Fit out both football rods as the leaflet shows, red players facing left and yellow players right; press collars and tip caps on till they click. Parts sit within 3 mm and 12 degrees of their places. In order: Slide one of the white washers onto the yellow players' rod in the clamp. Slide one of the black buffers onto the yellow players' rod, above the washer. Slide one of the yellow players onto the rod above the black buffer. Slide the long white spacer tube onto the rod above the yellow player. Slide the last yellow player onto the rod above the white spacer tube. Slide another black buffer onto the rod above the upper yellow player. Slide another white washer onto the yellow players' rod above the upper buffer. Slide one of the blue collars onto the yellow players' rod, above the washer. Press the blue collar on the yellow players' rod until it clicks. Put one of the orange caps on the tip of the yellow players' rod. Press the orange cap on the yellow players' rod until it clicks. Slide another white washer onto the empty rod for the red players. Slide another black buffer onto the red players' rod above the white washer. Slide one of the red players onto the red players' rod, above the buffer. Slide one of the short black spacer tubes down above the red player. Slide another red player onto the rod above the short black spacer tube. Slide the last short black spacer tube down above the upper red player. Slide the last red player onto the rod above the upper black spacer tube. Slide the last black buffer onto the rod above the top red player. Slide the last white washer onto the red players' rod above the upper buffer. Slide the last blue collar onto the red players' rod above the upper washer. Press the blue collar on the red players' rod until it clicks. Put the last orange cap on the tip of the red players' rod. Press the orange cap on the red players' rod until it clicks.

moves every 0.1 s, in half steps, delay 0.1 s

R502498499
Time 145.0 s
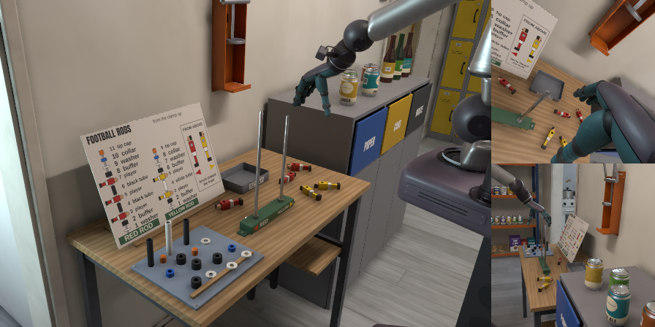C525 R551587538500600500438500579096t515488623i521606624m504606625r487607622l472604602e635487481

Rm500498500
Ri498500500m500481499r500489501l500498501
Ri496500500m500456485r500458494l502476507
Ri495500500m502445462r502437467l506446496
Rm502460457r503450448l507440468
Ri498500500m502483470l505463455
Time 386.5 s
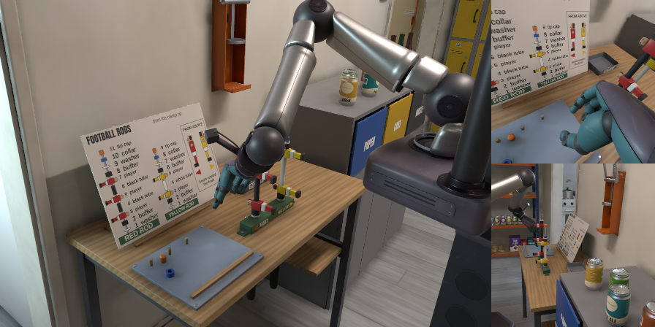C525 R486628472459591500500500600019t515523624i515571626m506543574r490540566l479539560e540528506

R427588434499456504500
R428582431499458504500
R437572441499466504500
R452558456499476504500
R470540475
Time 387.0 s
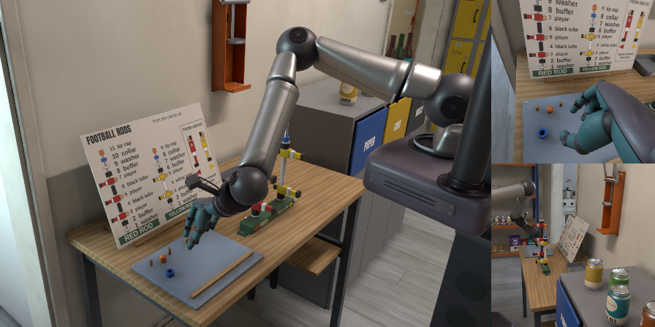C525 R470646458459590488471500596019t515523624i515571626m506543574r490540566l479539560e531542497

R485520490499494502500
hold
R499500498
hold
hold
R499510498
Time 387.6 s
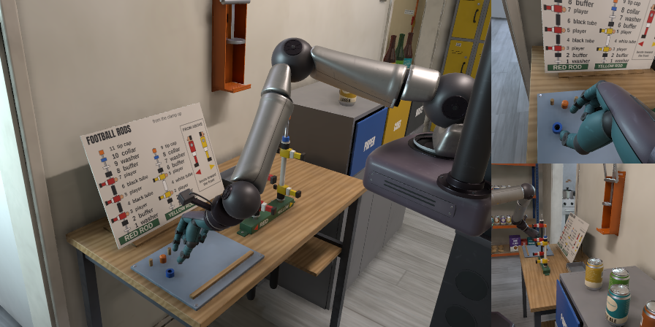C525 R466652455459590485465500594019t515523624i515571626m506543574r490540566l479539560e529547495

R493522496
R485540492
R478552490
R481552491
R483542492
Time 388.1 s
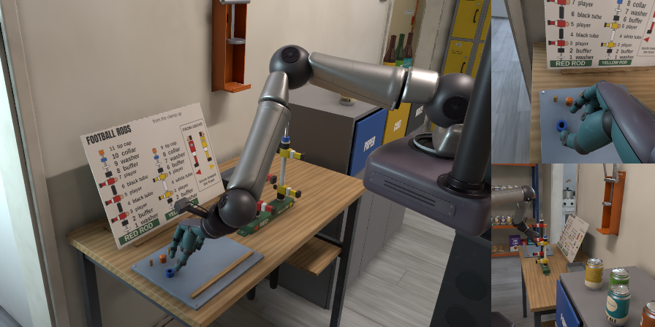C525 R464657454459590485466500594019t515523624i515571626m506543574r490540566l479539560e528552492

R491524496
hold
hold
hold
Rt500505500i500493500
hold
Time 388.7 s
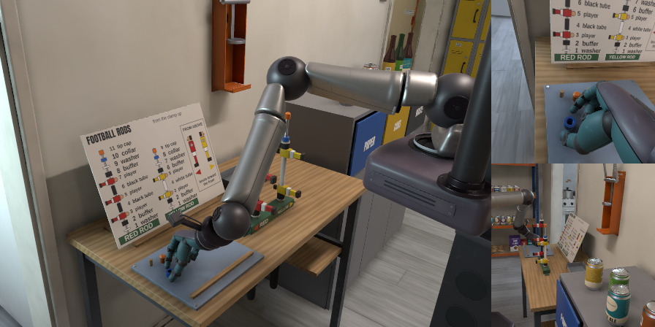C525 R461663453459590485465500594019t515523624i515571626m506543574r490540566l479539560e527557490

Rt500505500i500493500
Rt499504500i500493499
Rt499504500i500492499
Rt500504500i501493500
R502500499t499501499i500498499
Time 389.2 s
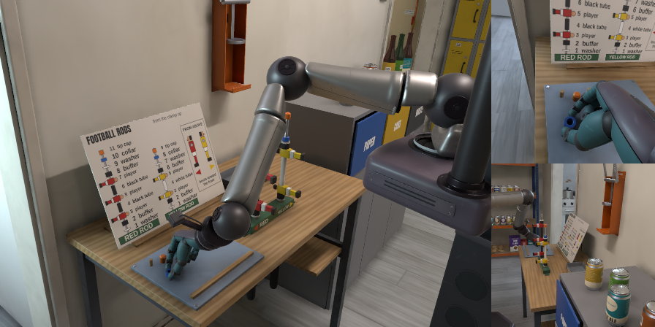C525 R461663453459590485465500594008t516529625i515561626m506543574r490540566l479539560e527557490

Rt500506498i501495498m500500499r500500499l500500499
Rt500510497i501491496m500500497r500500497l500500497
Rt500511497l501500497
R502496501t500511497i501490497m500500497r500500497
R505482503500502500500m500500497r500500497l501501497
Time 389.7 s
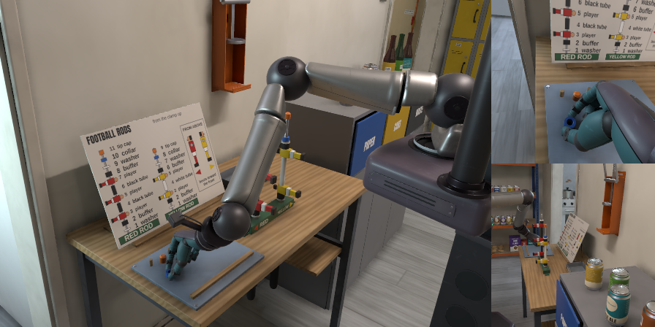C525 R461663453459590485465500594007t516530624i516559625m506544572r490540564l479539557e527557490

R509462508500506500500t500507498i501494498m500500497e506476515
R522432519501514502500t500504499i500497499m500500497r500500497l500500498e511458524
R537412533501524502500m500500497r500501498l500501498
R554398549501534502500l500501499
R563396559501542502500t501506499i501494499
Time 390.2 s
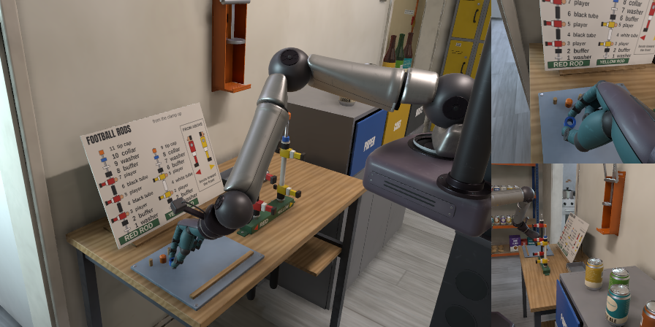C525 R464654456457590488472500596007t515530624i515560625m507544567r490540560l479540554e528551493

R570396563501546502500t501507499i501493498m500500499r499501499
R573398564500548500500t501508498i501492497m500501498r499501498l500501499
R576398563500548500500t500509498i501491497l500501498
R576398563500548500500t501510497i502491497m500501498r500501498e543434542
R578396561500546500500t501511497i502490497m500500498l500500499
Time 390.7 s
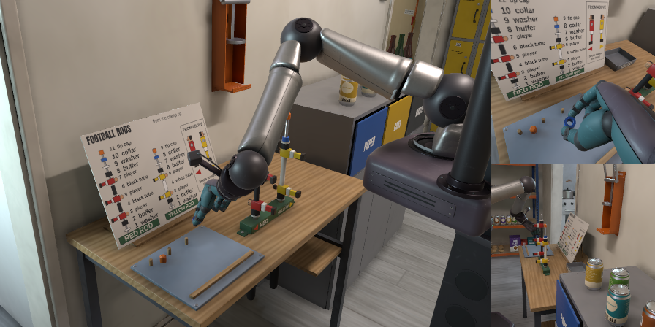C525 R478633469455589501503500600007t516530624i516560625m507545565r490542558l478541552e535535501

R577394557500544500500r500501499
R578394555500542500500
R578392555502542499500
R577392557502538499500e571430532
R573392558499536498500
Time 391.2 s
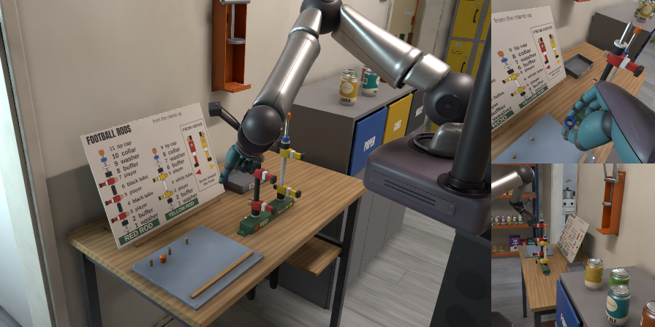C525 R493612481457589515533500594007t516531624i516560625m507545563r490543556l478542551e547520509

R571394561499532498500
R568392564499528498500e604404506
R569394568499524498500e613400497
R565394569499522498500
R561400568499522498500
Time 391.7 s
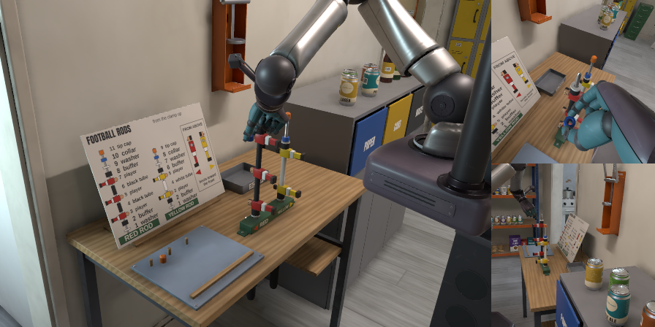C525 R508590494462589524553500585007t516531624i516560625m507545563r490543556l478542551e566502513

R550412567499520498500
R535436557499514498500
R519460544499510498500
R510480526t501507498i500493498
Rt501504499i500496499m500500501
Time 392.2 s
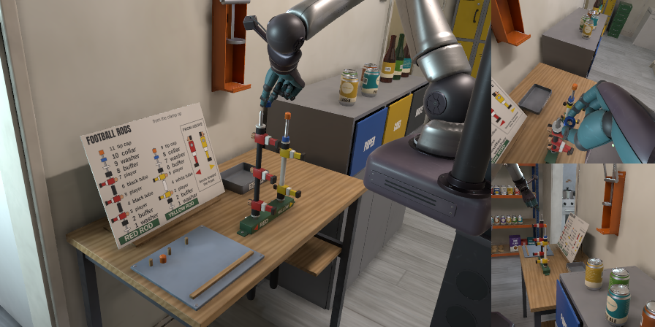C525 R517574507466590527563500578007t516531624i516560625m507545563r490543556l478542551e586491512

R503496503m500500502r500500501l501500501
Rt500504499m500500503r500499502l501499502
Rr500499502
hold
R501500502
R494504508
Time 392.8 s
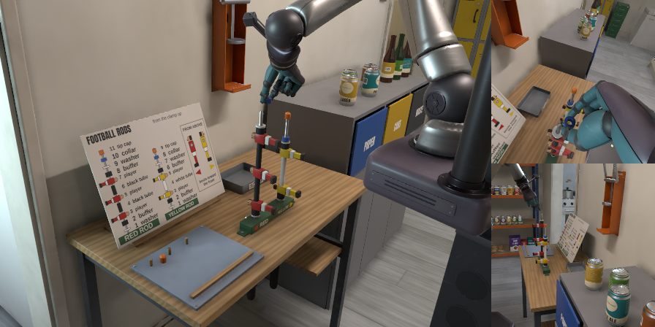C525 R517573508467590528564500577008t516530624i516561625m507545566r490542559l479541553e587491512

R489508512
R484512515
R485516515
R493518510
R497522505
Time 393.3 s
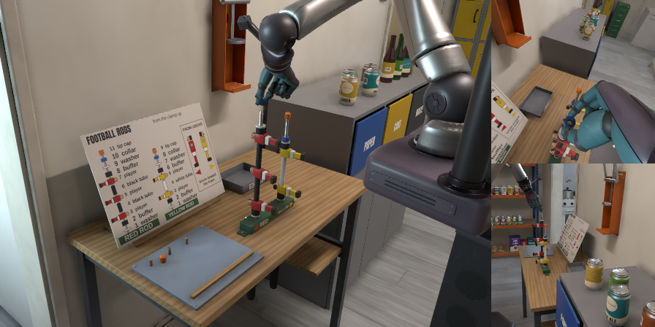C525 R514575511467590528564500577008t516530624i516561625m507545566r490542559l479541553e584493513

R500524500
R502528499
R504528499
R504532499e483520513
R504538499
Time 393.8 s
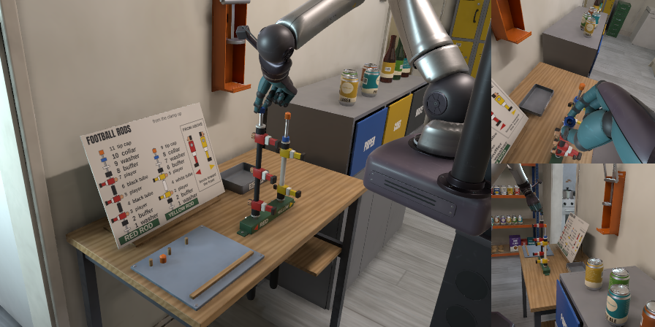C525 R514581511467590528564500577008t516530624i516561625m507545566r490542559l479541553e581495515

R502538499
R502534499
R502522499
R504512499
hold
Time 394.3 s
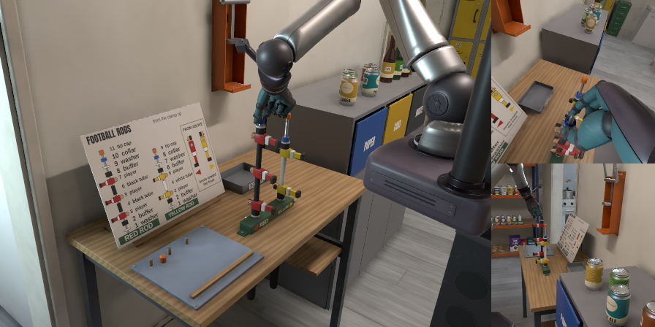C525 R514588511467590528564500577008t516530624i516561625m507545566r490542559l479541553e578499517

hold
hold
Rt500503499i501496499m500500501r500500501
Rt500501500i500499500r500500501
Rt500499500i500501500m500500499r500500499
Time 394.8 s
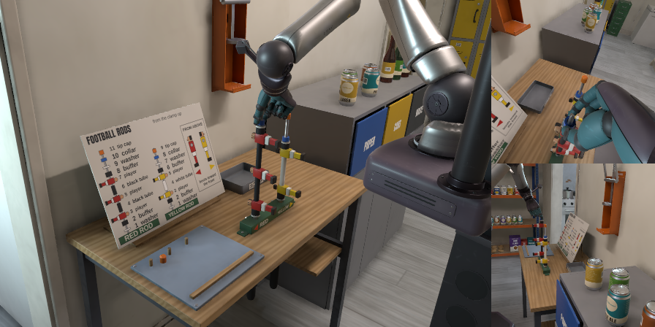C525 R514588511466590528564500577008t516530624i516561625m507545566r490542559l479541553e577499517

Rt500497500i499503500m500500499r500500499
hold
hold
Rt500501500i500502500m500499503r500500502l500500502
R504488499t500501500m500498504r500499504
R503480497t499500500m500500503r500499504
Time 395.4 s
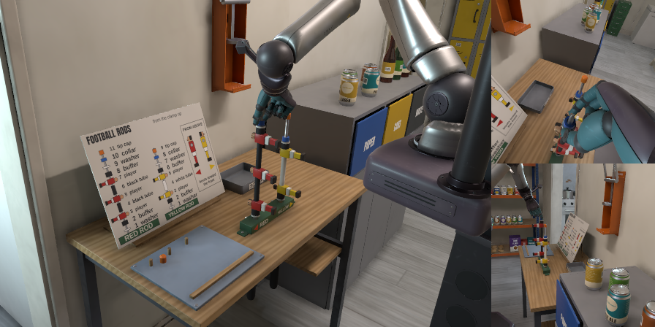C525 R514588511466590528564500577012t516527624i515564626m507544566r490541559l479540554e577499517

R503480497m499500502r500499505l500500502
R504488499m499500502r500499503
Rr500500502l500500502
Rm500500502r500500501l500500502
Rm500500502
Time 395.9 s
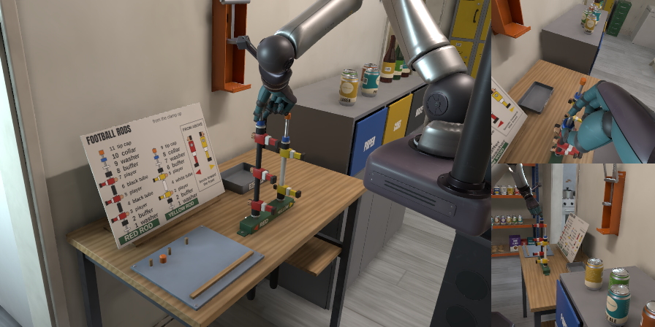C525 R514586511466590528564500577012t515528624i515566626m506543571r490540565l478540558e579498517

Rm500500502
Rt500504500i500494500m500501503l501499502
hold
Rt500504500i500494499
Rt500503500i501494499
Rt500503500i501495500
Rt500503500
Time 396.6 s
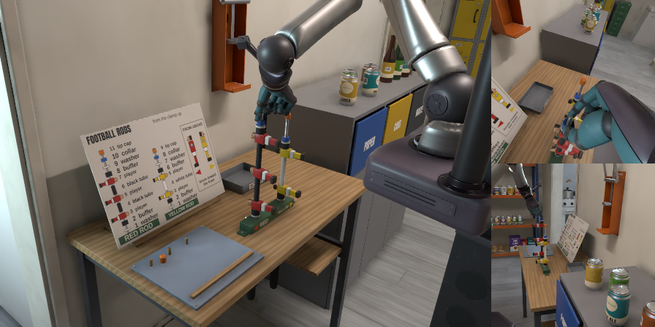C525 R514586511466590528564500577004t515532624i516559625m506544574r490540566l479539560e579498517

Rt500504500i500502500
Rt500504500
Rt500501500i500496499
Rt500504498i501491498m500499498r500500499l500500499
Rt501508497i502487496m500500497r500500497l500500497
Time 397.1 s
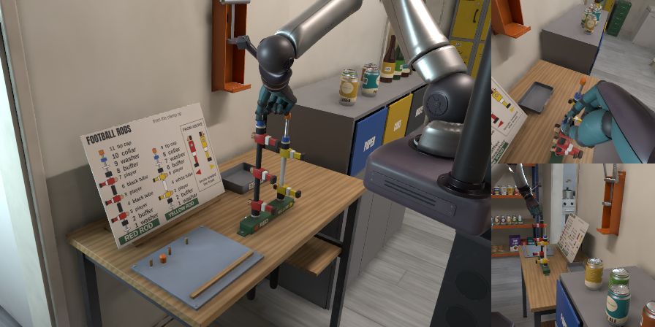C525 R514586511466590528564500577001t515536624i516559626m506544575r490540566l479539560e579498517

Rt501511497i502487496m500500497
R501502498t501511497m500500497r500500497l501500497
R501506498i502489496m500500497r500500497l501501498
R502514499m500500497r500500497l501501498
R502522499i502488496m500500497r500500497l500500498
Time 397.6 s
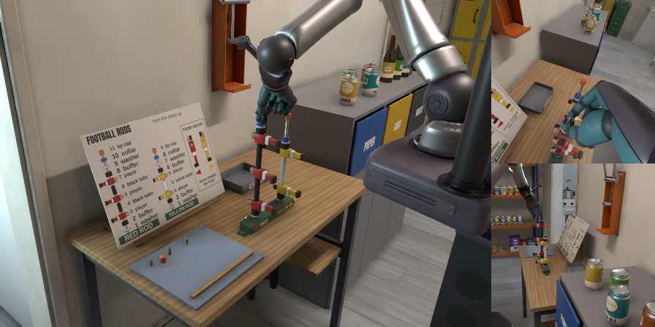C525 R514586511466590528564500577000t515536624i516556626m506544570r490540562l479540556e579498517

R500528500
R500532500t500509497m500500497r500501497l500500498
R498534501
R498532501m500500497l500501498
R498526501
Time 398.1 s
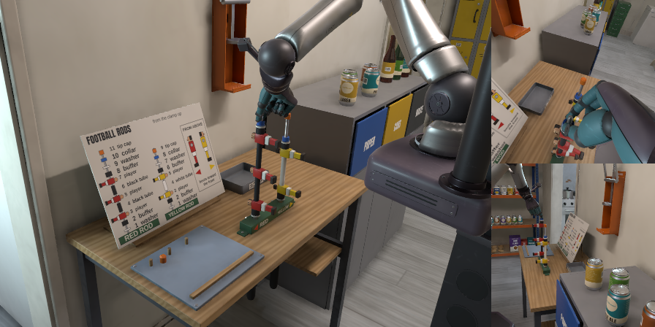C525 R514586511466589530564499577000t517535624i517555625m506544566r491540558l479540553e578498517

R499516498i501489496m500501498r499501499
R499506498
R501496498m500501499r499501499l500501499
R501492498
hold
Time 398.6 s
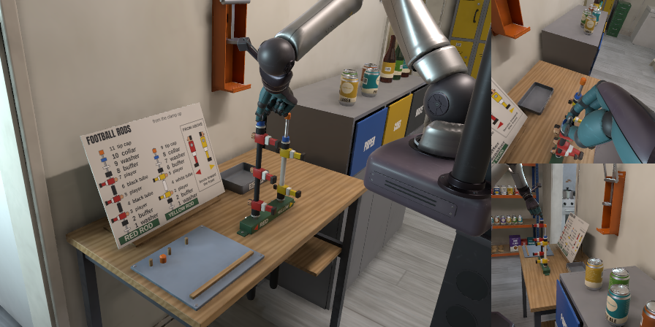C525 R514586511466590529564499577000t516535624i517555625m506545563r490541556l478541552e578498516

Rt501510497r500502500
R503494497
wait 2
Rt501505499i501494498
Rt500499500i500499500
Rt500498500i500502500
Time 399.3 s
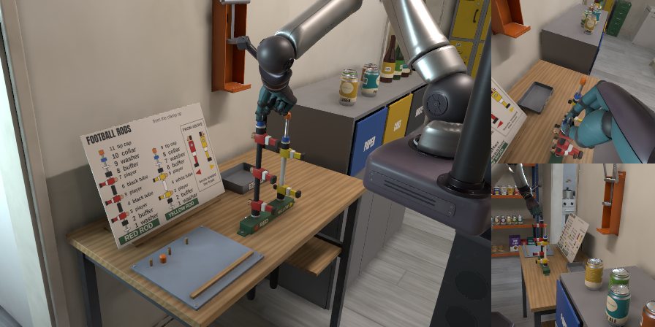C525 R514586511467590528564500577001t515535624i516556626m506545563r490543556l478542551e579497516

Rt500496500i500503500
Rt500490500i499511499m500500502r500499502l500499501
Rt500493500i499512499m500498506r500496504l501497503
Rt500495500i499508499m500499504r500498504l500499504
Ri500502500m500499507r500498504l500499503
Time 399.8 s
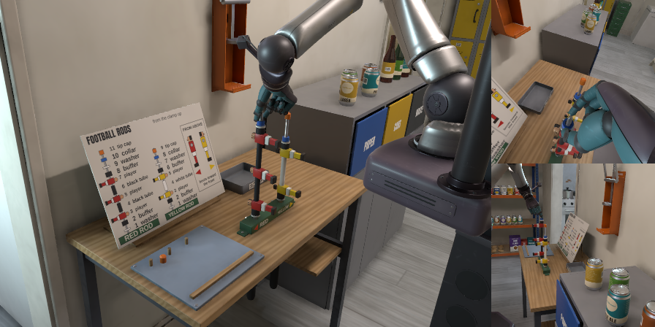C525 R514585511466590528564500577014t515527624i515568625m506544567r490541559l478540553e579497516

R507492496i500499500r500500506l500500502
R514476492m500500505l500500503e514490498
R520464484
R524462481m500500502l501500502
R520476467500494500500l501500502
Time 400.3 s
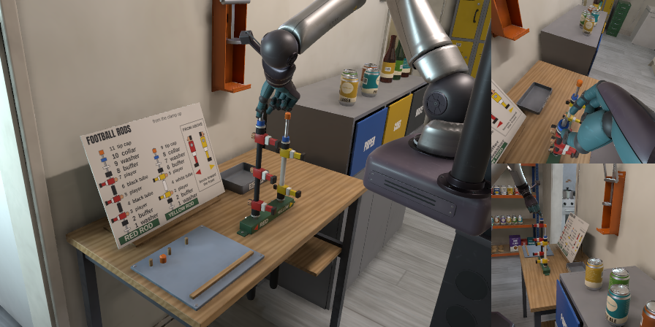C525 R516582509466590528564500577016t515526624i515569625m506544573r490540566l478540557e581496516

R513498451500484500500
R503524430500472500500
R491548411500462500500l500499501
R482568401500456500500
R475580397500452500500e409546487
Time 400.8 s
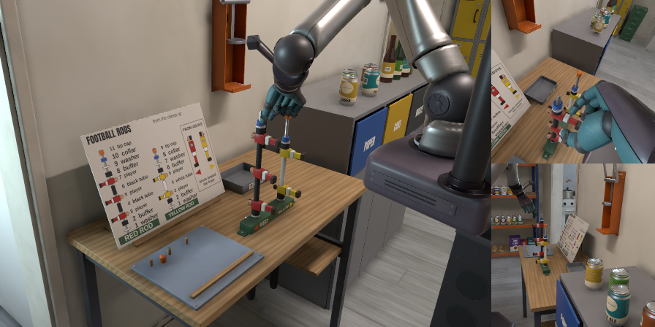C525 R516585497463590522551500586015t515526624i515568625m507543574r490540566l478539560e579494513

R466584402500450500500e402556484
R458586406500450500500
R449588415498450501500
R441590423498450501500
R429592433498450501500
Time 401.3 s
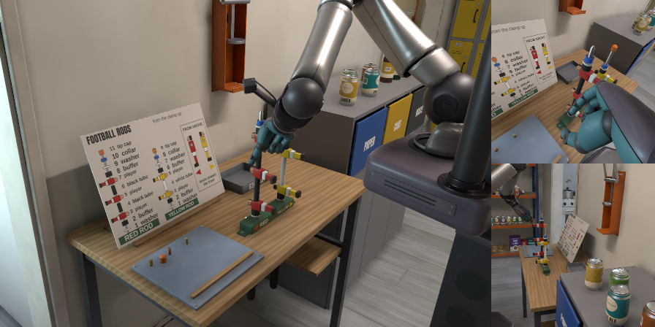C525 R507603477457590508518500598015t515526624i515568625m507543574r490540566l478539560e559505509

R421592443500450500500
R415592456500450500500
R412590469501450502500e452574499
R410588482499450502500
R410586497499450502500
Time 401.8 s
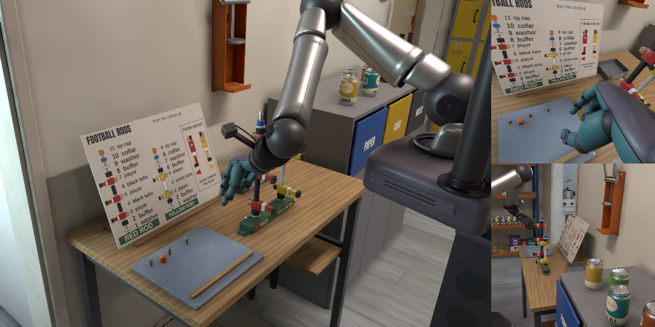C525 R489622466458590493482500598015t515526624i515568625m507543574r490540566l478539560e545519505

R407582508501450502500
R406580519501450502500
R405580525501450502500
R408584526499452502500
R419578523499460502500
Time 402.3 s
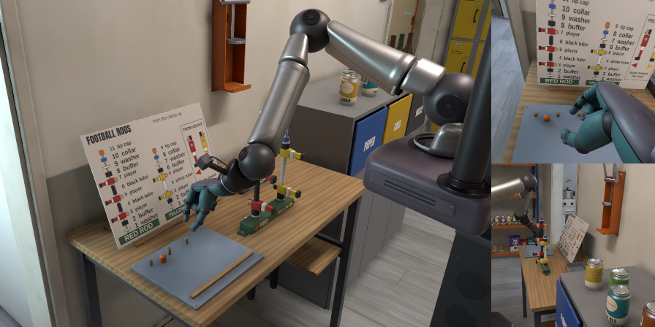C525 R470640467463590478449500586015t515526624i515568625m507543574r490540566l478539560e540532509

R438566516501472502500
R460544507501484502500
R480522504501492502500
hold
R499500504
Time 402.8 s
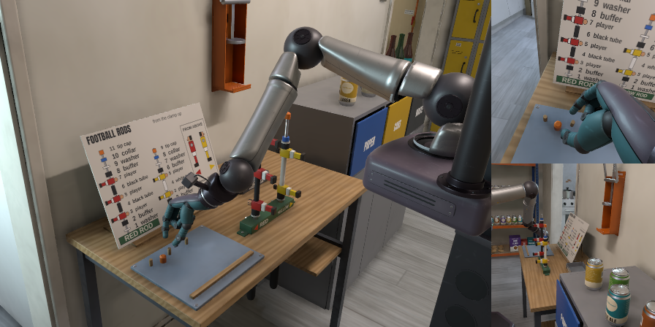C525 R460651469467590472435500576015t515526624i515568625m507543574r490540566l478539560e538542510

R501498504500500500500
hold
hold
R497508497e496518499
R492522494
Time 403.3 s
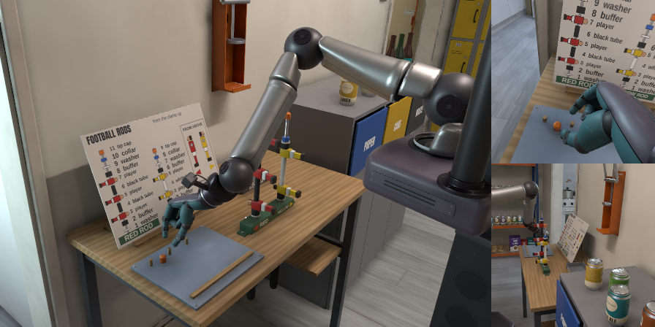C525 R459651469467590472435500576015t515526624i515568625m507543574r490540566l478539560e538543510

R486542487
R481554485
R483552484
R486542487
R493526491
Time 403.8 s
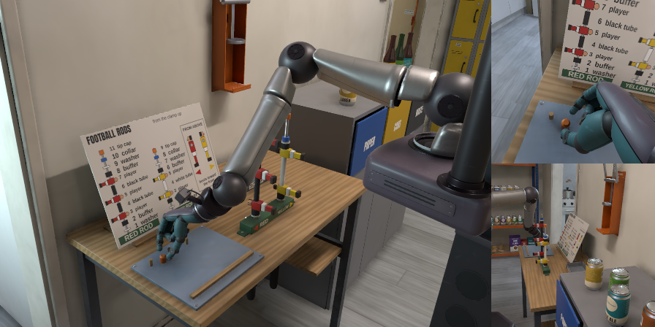C525 R456660467467590472435500576015t515526624i515568625m507543574r490540566l478539560e535551507

hold
hold
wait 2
Rt500504500i500496500
hold
Rt500504500i500496500
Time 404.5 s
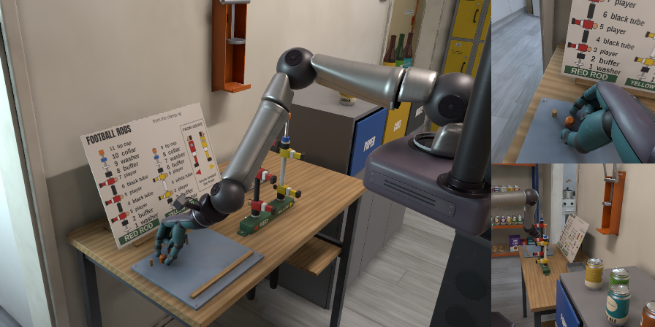C525 R455663466467590472435500576014t515526624i515568625m507543574r490540566l478539560e534554506

Rt500504500i500496500
Ri500496500
Rt500503500i500496500
Rt500504500i501495500
hold
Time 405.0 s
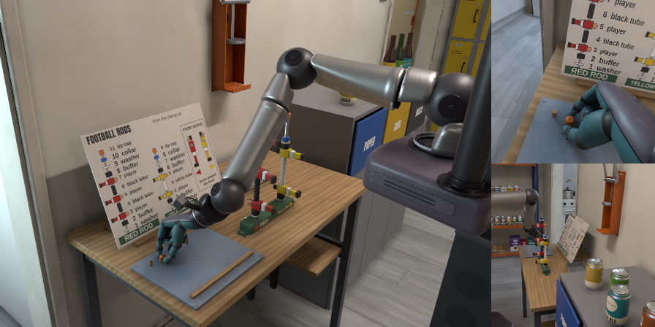C525 R455663466467590472435500576006t515532624i515561625m507543574r490540566l478539560e534554506

Rt500503499i500497499
Rt501507497i501493497m500500498r500500498l501501498
Rt501511496i502489496m500500497r500500497
Rm500500497r500500497l501501497
R504488499500502500500i501490497m500500497r500500497
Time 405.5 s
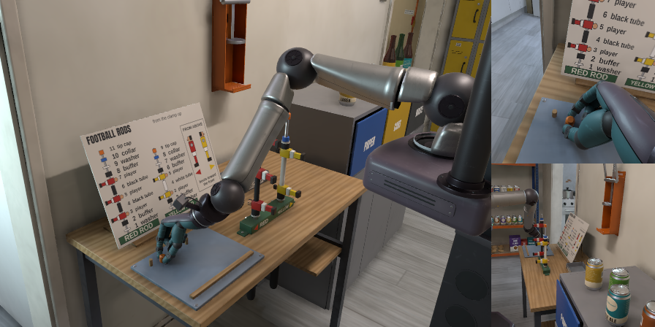C525 R455663466467590472435500576003t516533624i516559625m507544573r490540564l479540558e534554506

R508472500500504500500m500500497r500500497l500500498
R523446502501510502500m500500497r500500497l500500498
R545422506499520502500
R570408511499532502500m500500497r500501497l500501498e525430522
R591404511499540502500e526430518
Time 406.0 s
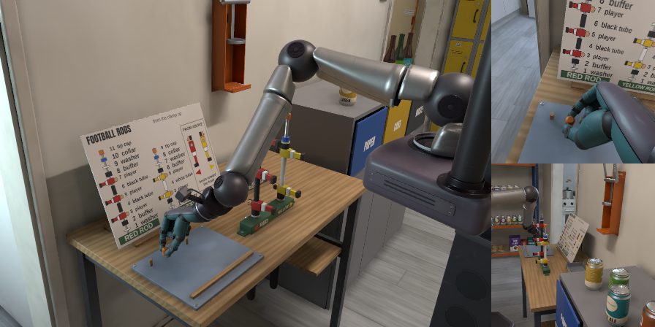C525 R458656467465590473439500579003t516534624i516559625m507544568r490540560l479540555e535548507

R602404514498546501500m500500497r500501497l500501498e527432515
R605404518498548501500
R603404525500550500500m500500497r500501498l500501498
R601404531501550502500
R596402537501550502500
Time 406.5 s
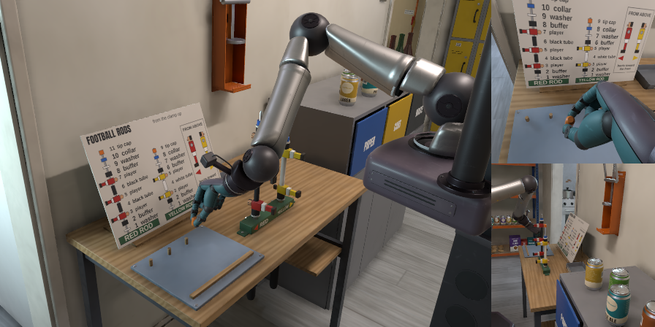C525 R477636470457589484467500594003t516534624i516559625m507544564r490542557l478541552e541533511

R592398544500550500500m500501499r499501500
R587396548500550500500e557428517
R584394553501548498500
R581392556501548498500
R575390560501548498500
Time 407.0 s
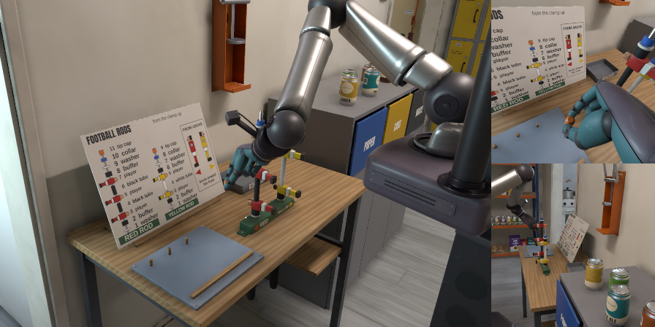C525 R495615479453588500501500600003t516534624i516559625m507545562r489543556l478542551e552517513

R570390561499550498500e584426511
R566388562499550498500e590430510
R560388564499550498500e593434505
R557386567499550498500e596436500
R549390569499548496500e592444494
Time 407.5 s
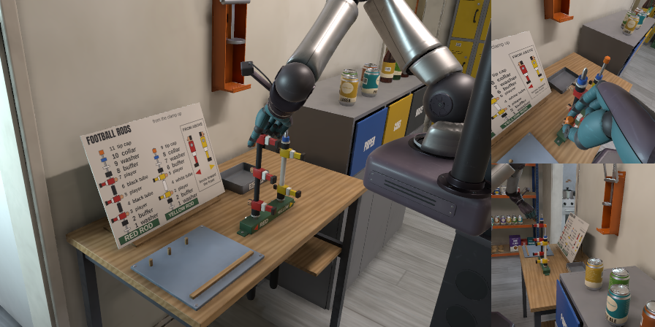C525 R509593493457589516535500594003t516534624i516559625m507545562r489543556l478542551e570502515

R542398567499546496500e583452493
R530418560499538498500e562466493
R516444549499528498500
R507470533500516500500
R503488518
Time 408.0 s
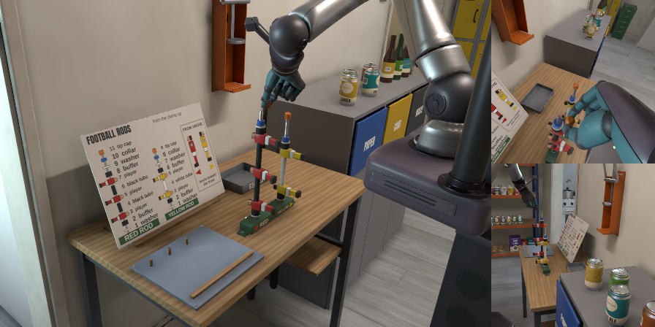C525 R517574506465590527561500579003t516534624i516559625m507545562r489543556l478542551e585493514

R502494508
hold
hold
hold
R497504505
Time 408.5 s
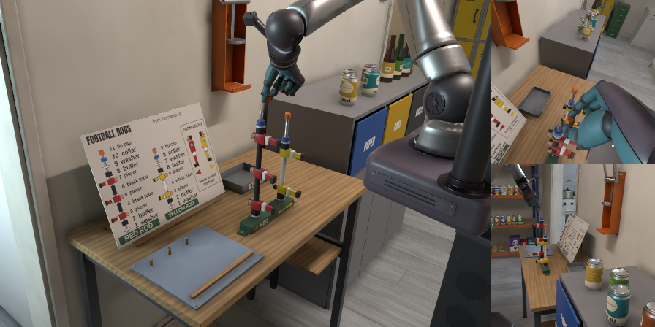C525 R517572508466590528564500577003t516534624i516559625m507545562r489543556l478542551e586492514

R490508509
R485514515
R483516513
R489518512
R493520506
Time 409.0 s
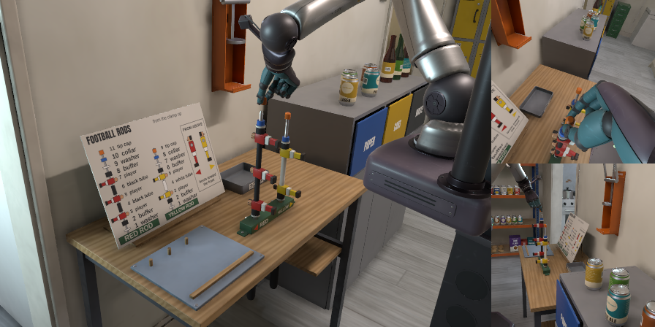C525 R514575511466590528564500577003t516534624i516559625m507545562r489543556l478542551e584494515

R499524502
R502526499
R504524499
R504520499
R504514501
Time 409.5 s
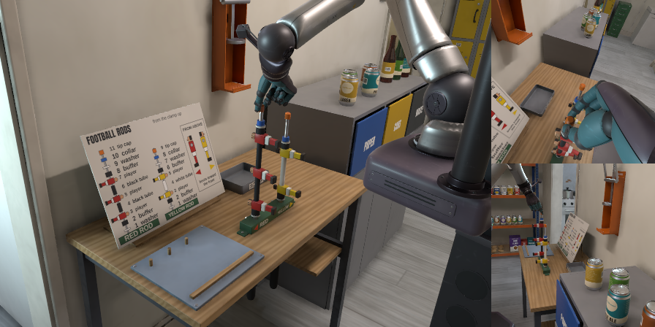C525 R514580511466590528564500577003t516534624i516559625m507545562r489543556l478542551e581496516

hold
R502502499
hold
hold
Rt500505499i501495499
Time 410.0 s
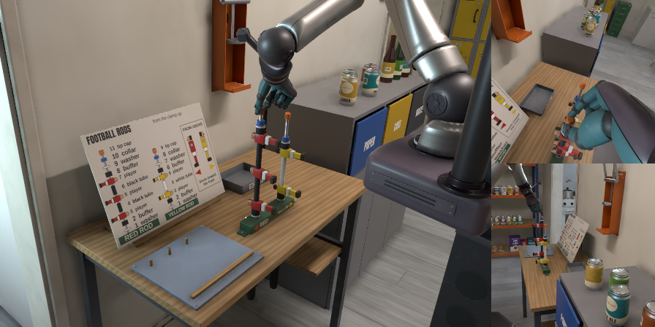C525 R514581511466590528564500577003t515534624i516559625m507545562r489543556l478542551e581497517

Rt501500500i500499500
Rt500498500i500502500
Rt500496500i499504500
Rt500494500i500506499m500500502r500499502l500499501
Rm500499507r500499504l501498505
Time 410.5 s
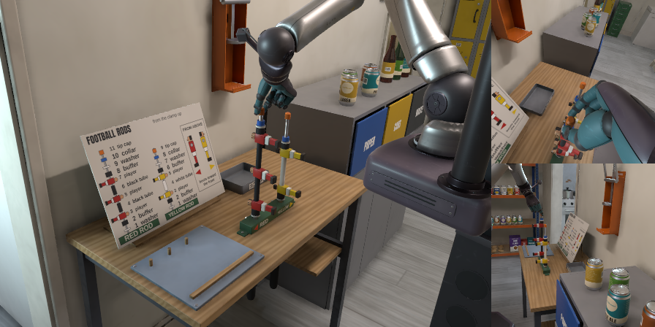C525 R514581511466590528564500577008t515531624i515563626m507545562r489543556l478542551e581497517

Ri500503500m500499505l500499503
Rm499499507r500499506l501498503
R504490501m499500505l501498503
R504474501m500500505r500499505
R510464505r500500502
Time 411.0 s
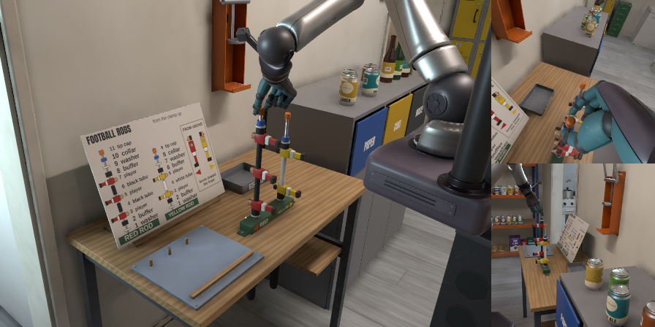C525 R514581511466590528564500577014t515527624i515567625m506543572r490541564l479539557e581497517

R516462514m500500502r500500502l500500501
R523474521l500500501e536488502
R524492520
R521506517l501501501
R513514509
